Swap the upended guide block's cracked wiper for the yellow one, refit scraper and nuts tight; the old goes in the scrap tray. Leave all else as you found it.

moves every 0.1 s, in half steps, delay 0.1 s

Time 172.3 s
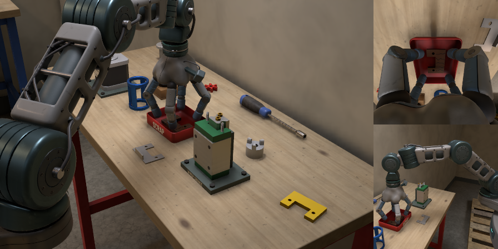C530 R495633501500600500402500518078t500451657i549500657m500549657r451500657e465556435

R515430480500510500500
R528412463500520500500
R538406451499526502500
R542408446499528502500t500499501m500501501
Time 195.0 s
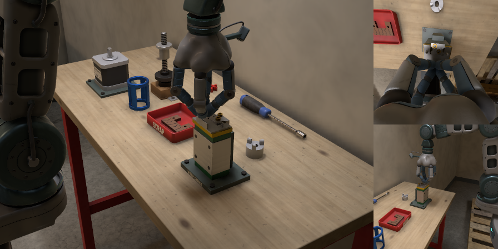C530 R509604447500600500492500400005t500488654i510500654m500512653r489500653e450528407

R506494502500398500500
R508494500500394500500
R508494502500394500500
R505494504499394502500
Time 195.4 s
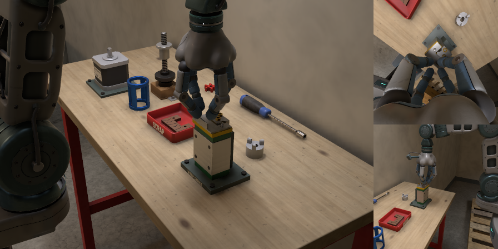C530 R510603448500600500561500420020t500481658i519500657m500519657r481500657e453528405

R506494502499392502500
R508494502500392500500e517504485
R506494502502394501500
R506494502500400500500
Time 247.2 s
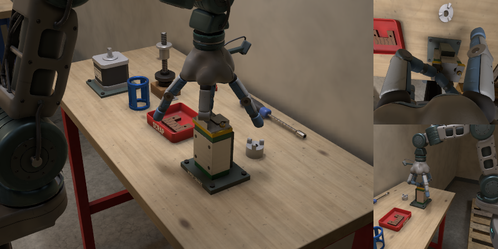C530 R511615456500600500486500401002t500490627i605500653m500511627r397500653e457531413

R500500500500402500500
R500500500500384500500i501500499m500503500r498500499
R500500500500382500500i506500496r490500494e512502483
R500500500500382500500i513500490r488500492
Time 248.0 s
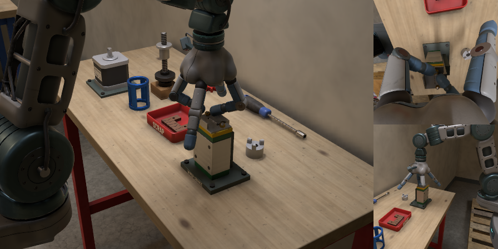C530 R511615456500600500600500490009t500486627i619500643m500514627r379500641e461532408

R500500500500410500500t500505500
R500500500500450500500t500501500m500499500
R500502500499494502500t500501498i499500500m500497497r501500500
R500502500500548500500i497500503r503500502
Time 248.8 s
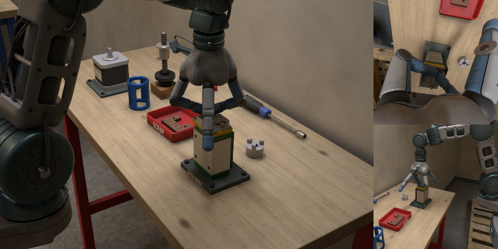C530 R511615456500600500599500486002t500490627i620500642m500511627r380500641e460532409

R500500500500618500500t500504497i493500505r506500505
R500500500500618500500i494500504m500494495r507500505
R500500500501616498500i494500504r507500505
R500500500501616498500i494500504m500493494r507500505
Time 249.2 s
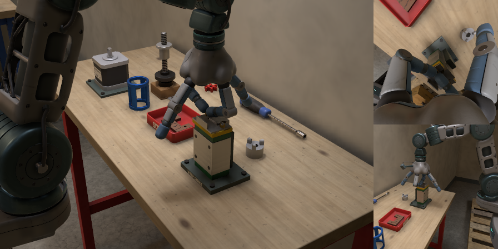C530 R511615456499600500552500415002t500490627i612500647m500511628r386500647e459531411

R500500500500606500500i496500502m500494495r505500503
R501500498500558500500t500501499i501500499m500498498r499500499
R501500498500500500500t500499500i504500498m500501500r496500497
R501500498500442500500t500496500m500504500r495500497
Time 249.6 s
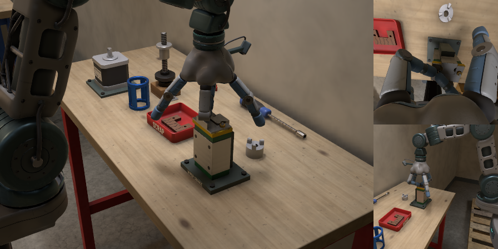C530 R511615456500600500486500401002t500490628i607500650m500511628r392500651e457531413

R500500500500400500500
R500500500500384500500
R500500500500382500500i506500496r495500496
R500500500500382500500i509500493r492500494
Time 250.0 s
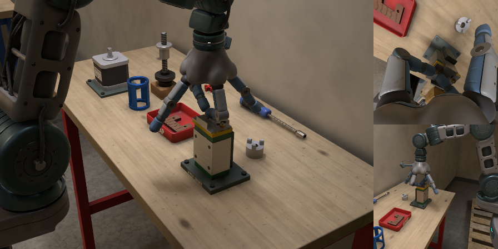C530 R511615456500600500546500411009t500486628i611500648m500514628r387500647e458531411

R500500500500382500500i510500492r491500493
R500500500500382500500i507500494r493500494e514506483
R500500500500384500500t500505500i505500495m500495500r495500495
R501500498500394500500
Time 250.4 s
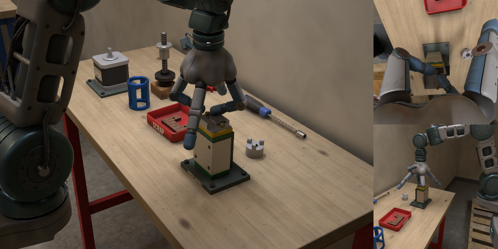C530 R511615456500600500600500490010t500486628i621500640m500515628r378500640e461532407

R499500502500410500500t500505500m500495500
R499500502500446500500t500500499
Rt500502498m500497497r501500500
Ri497500502r503500502
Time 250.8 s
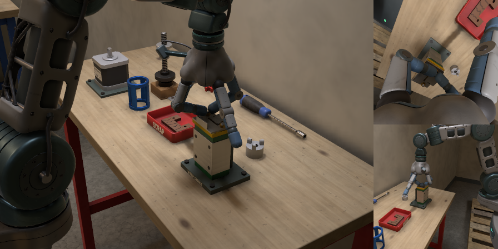C530 R511615456500600500590500543002t500490628i624500639m500511628r376500638e462532406

Rt500503498i496500504m500497497r505500504
R500502500500508500500i494500505m500496497r505500505
R500502500500548500500i493500505m500495496r505500504
R500502500500594500500t500504497i493500505r507500505
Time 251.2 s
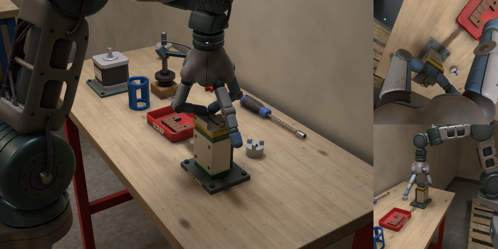C530 R511615456500600500591500541002t500490627i620500642m500511628r380500641e462532407

R500502500500616500500i493500505m500494495r507500505
R500502500500618500500i493500505r507500505
R500502500500618500500i493500505m500493494r507500504
R500502500500618500500t500505496i493500505r507500505
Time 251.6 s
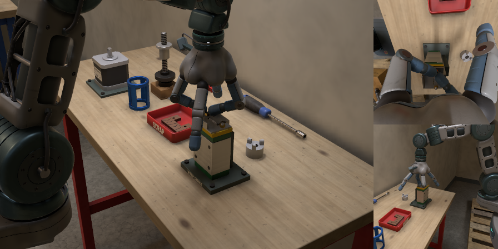C530 R511615456500600500590500456002t500490627i611500648m500511628r388500648e459531410

R500502500500620500500i493500504m500492493r507500504
R501502498500620500500i494500504r506500504
R501502498500618500500r507500504e494498506
R501502498500606500500t500504497i497500501m500494495
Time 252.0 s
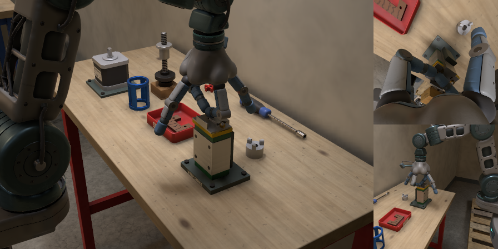C530 R511615456500600500533500406002t500490627i604500653m500511628r395500652e458531412

R500502500500558500500t500501499i501500499m500498498r499500500
R500502500500500500500t500499500i502500498m500501500r496500497
R500502500500442500500t500496500m500504500
R500502500500402500500i502500499r497500498
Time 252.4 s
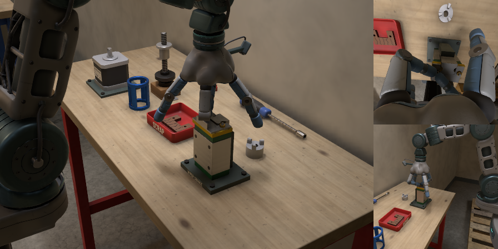C530 R511615456500600500490500401002t500490627i603500653m500511627r397500654e457531413

R501500498500384500500
R501498498500382500500i508500495r492500495
R500500500500382500500t500499500i512500492r488500492
R499500502500382500500i514500490r486500490
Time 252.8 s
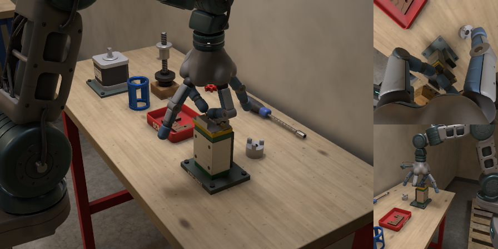C530 R511615456500600500564500423010t500486627i606500652m500514628r393500651e459531410

R500500500500382500500i511500492r488500491
R501500498499384502500t500505500i510500492m500495500r491500493
R500500500499394502500
R500500500500412500500t500505500m500495500
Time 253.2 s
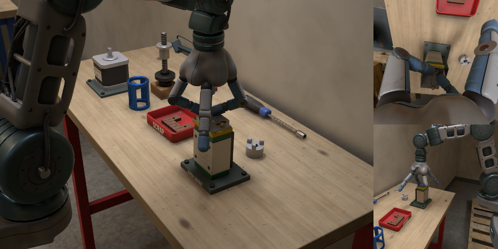C530 R511615456500600500600500501009t500486628i620500641m500514628r379500640e461532408

R500500500500450500500t500500499m500499499
R500502500500494500500t500501498i499500501m500497497r501500501
R500502500500548500500i497500503r503500503e501500498
R500500500500590500500t500502499i495500504r504500504
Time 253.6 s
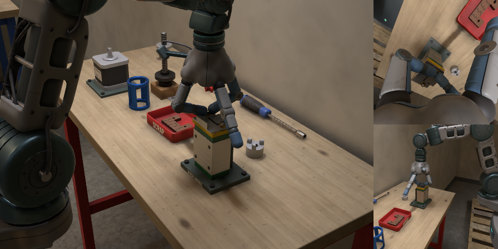C530 R511615456500600500592500539002t500489627i624500638m500511627r376500638e461532407

R500500500500610500500i495500504m500497498r505500504
R500500500500616500500t500503498i495500504m500496497r505500504
R500500500500618500500i493500505r504500504
R500500500500618500500i493500505m500495496r507500505
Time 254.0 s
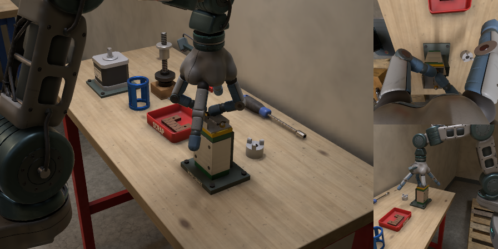C530 R511615456500600500594500465002t500490627i619500642m500511627r381500643e460532409

R500500500501618498500t500504497i493500505r507500505
R500500500501618498500i493500505m500494495
R500500500500616500500i493500504r507500504
R500500500500606500500t500503497i495500503m500495496r505500503
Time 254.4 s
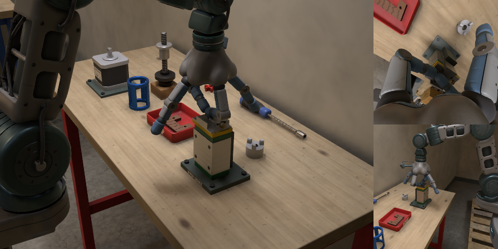C530 R511615456500600500532500405002t500490627i611500648m500511627r388500648e458531411

R500500500500558500500t500501499i501500499m500498499r500500501
R500500500500498500500t500499500i505500497m500501500r496500498
R500500500500440500500t500496500m500504500e510502488
R500500500500402500500
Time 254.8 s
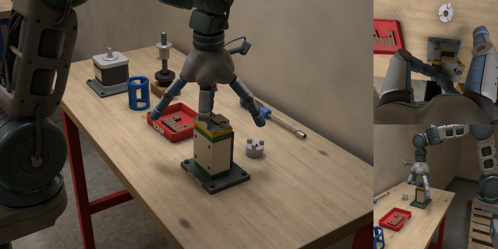C530 R511615456500600500496500400003t500489627i610500649m500511627r389500649e457531412

R501500498500384500500r498500498
R500500500500382500500i506500495r496500497
R500500500500382500500i509500493r492500493
R500500500500382500500i509500493r491500493
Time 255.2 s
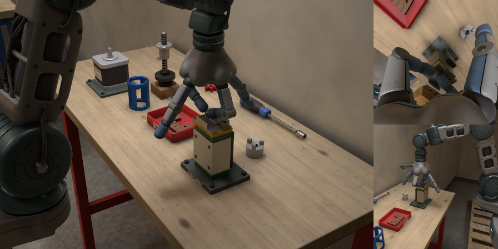C530 R511615456500600500572500431010t500486627i614500646m500514627r386500646e459531409

R500500500500382500500i508500494
R500500500500384500500t500505500m500495500r494500495
R501500498500394500500i503500497r497500497
R500500500500410500500t500505500m500495500
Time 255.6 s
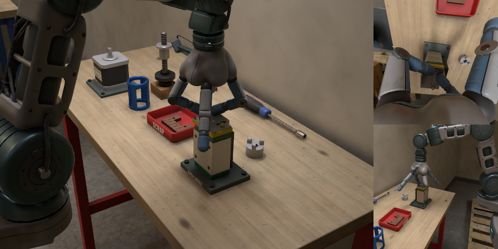C530 R511615456500600500599500511006t500488627i623500639m500513627r377500639e461532407

R500500500500448500500
R500502500497482501500t500501498i499500501m500498497r501500501
Ri498500502m500497497r505500504
R500502500500502500500i497500503r506500505
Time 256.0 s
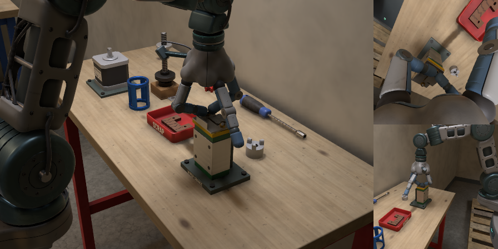C530 R511615456500600500590500543002t500490628i624500638m500511628r376500638e462532407

Rt500502498i495500504r507500506
Ri494500505m500496497r506500505
R500500500500508500500t500503498i493500505r506500505
R500500500500548500500i494500505m500495496r507500505
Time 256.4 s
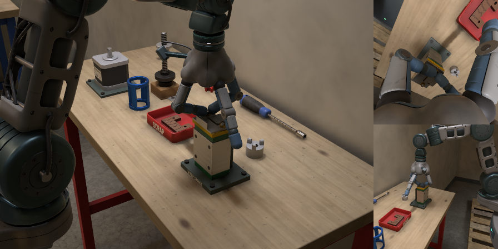C530 R511615456500600500591500543002t500490627i619500642m500511627r383500644e462532407

R500500500500592500500i493500505r506500504e497498503
R500500500500614500500t500504497i494500504m500494495
R500500500500618500500i493500505r505500503
R500500500500618500500t500504496i493500505m500493494r506500504
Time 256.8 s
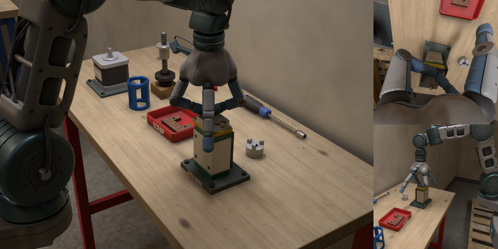C530 R511615456500600500597500476002t500490627i611500648m500511627r390500649e460532409

R500500500501618498500t500505496i493500504r507500504
R500500500501618498500i494500504r506500504
R500500500500618500500
R500500500500616500500i495500502r504500502
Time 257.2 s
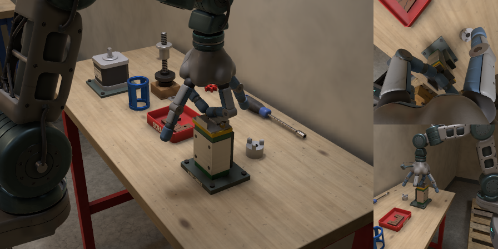C530 R511615456500600500542500409002t500490627i603500653m500511627r397500654e458531412

R500500500500606500500t500504497i498500501m500494495r501500500e494500506
Rt500501499i501500499m500498498r499500499
R501500498500498500500t500499500m500501500
R501500498500442500500t500496500m500504500
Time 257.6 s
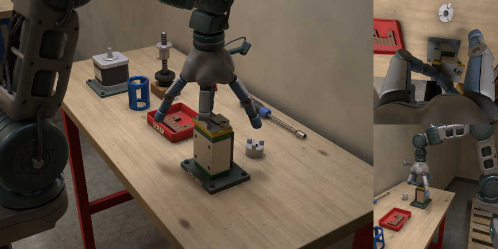C530 R511615456500600500486500401002t500490627i601500654m500511627r399500654e457531412

R500500500500402500500
R500500500500384500500i502500499r498500499
R500500500500382500500i511500493r489500493
R500500500500382500500i514500491r486500491
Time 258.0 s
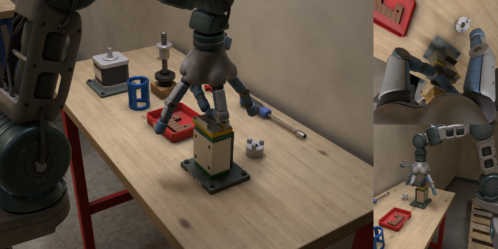C530 R511615456500600500546500411009t500486627i603500653m500514627r398500654e459531411

R500500500500382500500i514500490r486500490
R500500500500382500500i512500491r488500491
R500500500500384500500t500505500i509500492m500495500r490500492
R500500500500394500500
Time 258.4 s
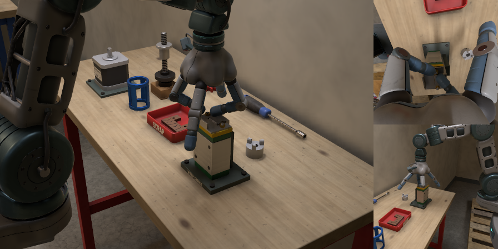C530 R511615456500600500598500479010t500486627i618500643m500515628r383500644e460532408

R500500500500410500500t500505500m500495500
R500500500500450500500t500500499m500495500
R500502500499494502500t500501498m500498497
R500502500499548502500t500502497i498500502m500497496r503500503
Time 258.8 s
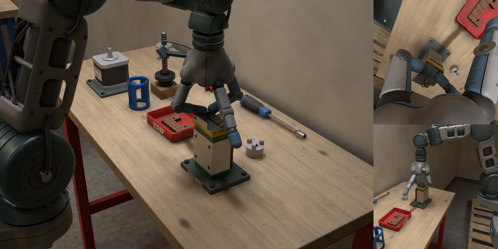C530 R511615456500600500591500541002t500489628i624500638m500510628r376500638e461532407

R498502499500590500500i496500503r504500504e499498504
R500500500500612500500i495500504r505500505
R500500500500616500500i495500505m500496497r505500504
R500500500500618500500t500503498i493500505m500495496r505500504
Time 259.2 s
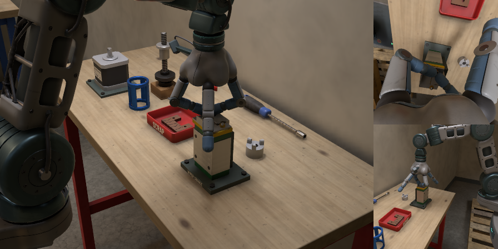C530 R511615456500600500599500487002t500490627i620500641m500511627r379500641e461532408

R500500500500618500500i493500505r504500503
R500500500500618500500t500504497i493500505r506500505
R500500500500618500500i493500505m500494495r507500505
R500500500500616500500i493500505m500493494r507500505
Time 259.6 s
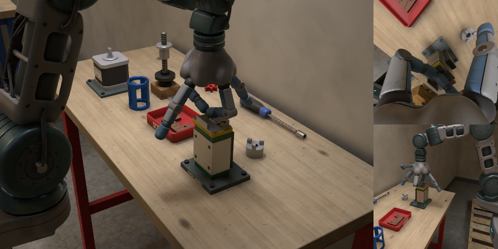C530 R511615456500600500542500409002t500490627i612500647m500511627r386500646e458531411

R500500500498606499500t500503497i495500503m500495495r503500502
Rt500501499i501500499m500498498r498500499
R500500500501498498500t500499500i505500497m500501500r496500497
R501500498501442498500t500496500m500504500e507502485
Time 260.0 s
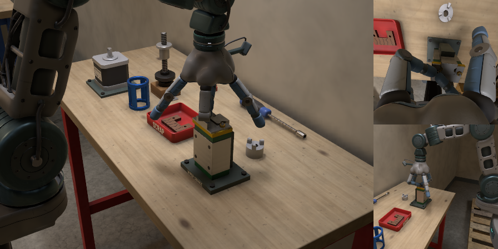C530 R511615456500600500486500401002t500490627i607500651m500511627r390500649e457531413

R500500500500402500500i503500498
R500500500499384502500i504500497r497500497
R500500500500382500500i507500494r494500495
R500500500500382500500i509500493
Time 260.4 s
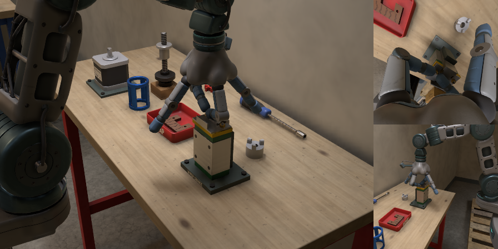C530 R511615456500600500546500411009t500486627i612500648m500514627r386500647e459531411

R501500498500382500500i508500493r494500495
R500500500500382500500i506500495r495500495
R500500500500384500500t500505500i504500496m500495500r495500496
R500500500499394502500
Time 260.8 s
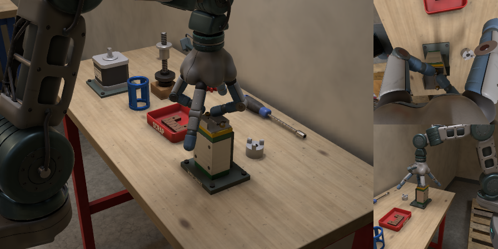C530 R511615456500600500600500490010t500486627i622500640m500515627r379500640e461532408

R500500500499410502500m500495500
R500500500500446500500t500501500m500495500
Rt500501499i499500501m500498498r501500501
Rt500502498i497500503m500497497r503500503
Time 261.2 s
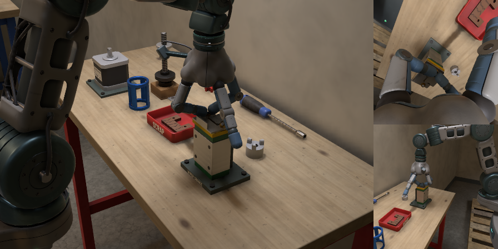C530 R511615456500600500591500542002t500490628i624500638m500510628r376500638e462532407

Ri496500503r504500504
Ri495500504r504500504
Rt500502498i494500505m500497497r504500504
R500500500500526500500t500503497m500496496r504500503
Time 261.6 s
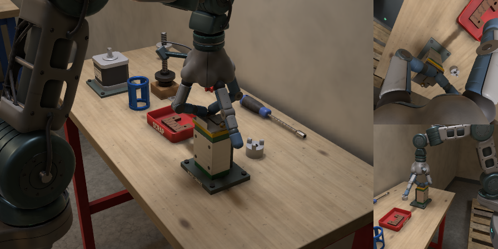C530 R511615456500600500591500542002t500490627i620500641m500510628r380500642e462532407

R500500500500572500500t500504497i495500504m500495496r504500503
R500500500500606500500i493500505m500495495r504500503
R500500500500616500500i493500505m500494495r507500505e496496505
R500500500500618500500t500504496i493500505r507500505
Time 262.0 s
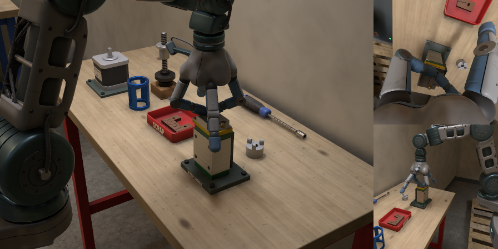C530 R511615456500600500600500498002t500490627i614500646m500511627r384500645e461532408

R500500500500618500500t500505496i493500505m500493494r507500505
R500500500500618500500i493500504r507500504
R500500500501618498500i493500504m500492493r506500503
R501500498501616498500
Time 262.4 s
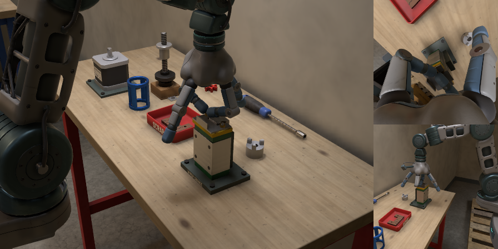C530 R511615456499600500561500421002t500490627i606500651m500511628r392500650e459531410

R501500498500616500500t500505495i494500503r506500503
R500500500500584500500t500503498i499500501m500496497r502500501
R500500500500528500500t500501500i502500499m500501500r498500499
R500500500500468500500t500498500m500502500
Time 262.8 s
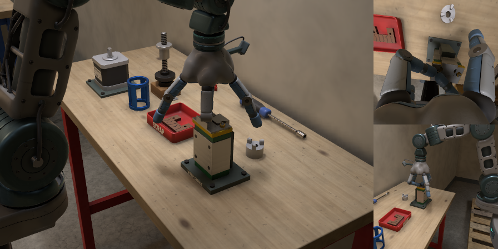C530 R511615456500600500487500401002t500490628i600500655m500511628r398500653e457531413

R500502500500418500500t500496500m500504500
R501502498500390500500e512504483
R501500498500382500500
R500500500500382500500
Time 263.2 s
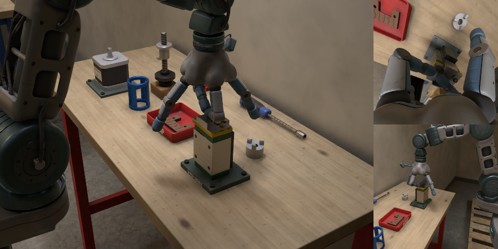C530 R511615456500600500536500407008t500487628i603500653m500513627r395500652e458531411

R499500502500382500500m500501500
R500500500500382500500
R501500498500382500500
R500500500500390500500t500505500i521500485m500495500r481500486
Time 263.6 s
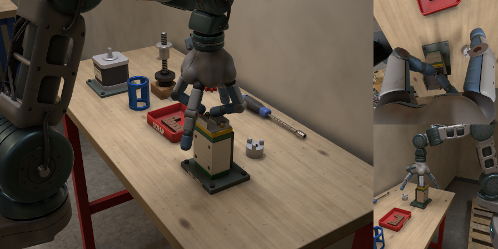C530 R511615456500600500595500469010t500486628i604500653m500514627r395500652e460532409

R500500500500400500500
R500500500499428502500t500505500
Rt500500499
R500502500500522500500t500501498i501500499m500498497r499500499
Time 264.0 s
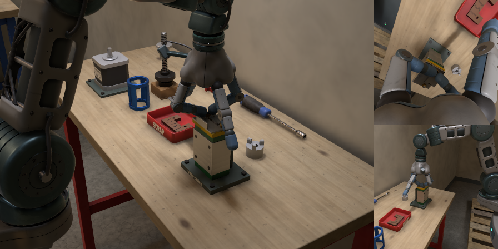C530 R511615456500600500591500541002t500490628i623500639m500511628r377500639e462532407

R500502500500572500500t500502498i498500502m500497497r505500504
R500500500500604500500i496500503r507500506
R500500500500616500500i495500504r507500506e496498505
R500500500500618500500t500503498i494500505m500496497r506500505
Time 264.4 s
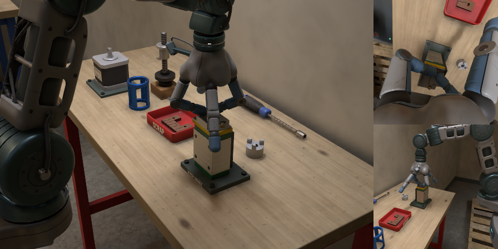C530 R511615456500600500599500486002t500490627i621500641m500511627r381500642e461532408

R500500500500616500500i493500505m500495496r507500505
R500500500500616500500i493500505r506500504
R500500500500618500500t500504497i493500505m500494495r506500504
R500500500500618500500i493500505m500494494r507500504
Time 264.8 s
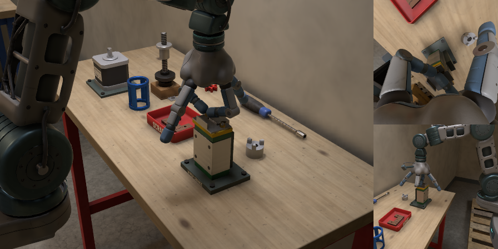C530 R511615456500600500562500421002t500490628i614500646m500511628r387500647e459531410

R500500500500616500500t500504496i493500505m500493494r507500504
R501500498500584500500t500502498i498500501m500496497r502500501
R501500498500528500500t500500501i504500497m500500501r496500498
R501500498500468500500t500498500m500503500
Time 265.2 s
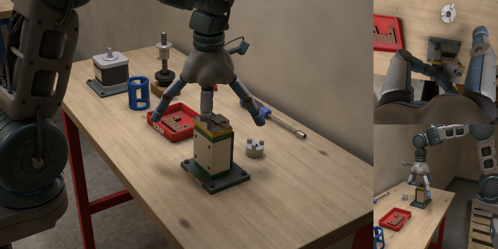C530 R511615456500600500487500401002t500490628i607500651m500511627r394500651e457531413

R500500500500418500500t500496500m500504500
R500502500500390500500
R500500500501382498500i502500499r498500499e514502483
R500500500500382500500i502500499
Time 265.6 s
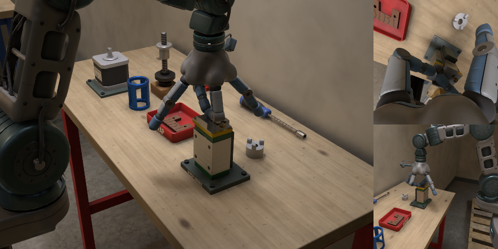C530 R511615456500600500536500407008t500487628i612500647m500513627r389500648e458531411

R501500498500382500500i504500497r496500497
R500500500500382500500i506500495r495500495
R500500500500382500500r496500496
R500500500500390500500t500505500i508500493m500495500r491500492
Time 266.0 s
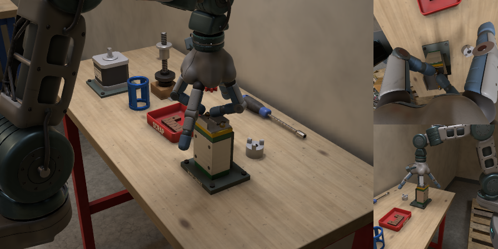C530 R511615456500600500595500469010t500486628i616500645m500514627r385500646e460532408

R500500500500400500500
R500500500500428500500t500505500m500495500
R500500500500466500500t500505500
Rt500502498i500500501m500497497r500500501
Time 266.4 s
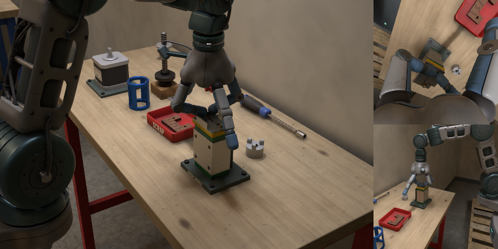C530 R511615456500600500592500539002t500490628i623500639m500511628r377500639e462532407

Ri498500502r503500503
Ri496500504m500496495r505500505
R500502500500528500500i494500505r505500504
R500502500500574500500t500502498i494500505
